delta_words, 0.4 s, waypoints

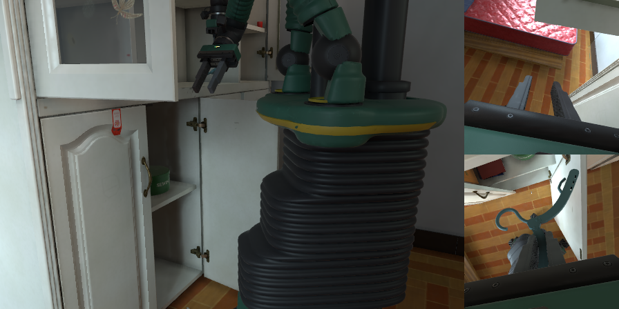R -45 -29 1381, 1 100 0, 50 0 86, 17. L -75 46 979, -32 70 -64, -89 0 45, 36. Base. Camera 1031, 0 23 97, 100 0 0

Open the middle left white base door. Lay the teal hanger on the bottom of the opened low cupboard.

R right 2 up 1 tipaway 0 close 17 L right 2 up 1 tipaway 0 B557512520
